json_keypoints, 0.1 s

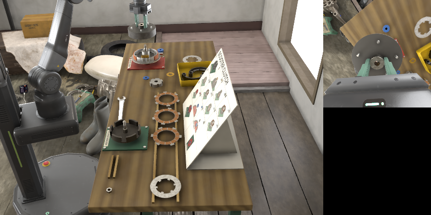R 605 253 196, 0 0 -100, 71 -70 0, 40. Base. Camera 230 -1571 929, 20 80 -57, 96 -28 -4
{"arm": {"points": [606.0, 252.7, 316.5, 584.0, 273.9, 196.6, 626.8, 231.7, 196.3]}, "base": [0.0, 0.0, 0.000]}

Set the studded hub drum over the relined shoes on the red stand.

{"arm": {"points": [602.2, 206.4, 336.6, 594.4, 213.3, 216.6, 608.7, 199.2, 216.5]}, "base": [0.0, -0.1, 0.000]}
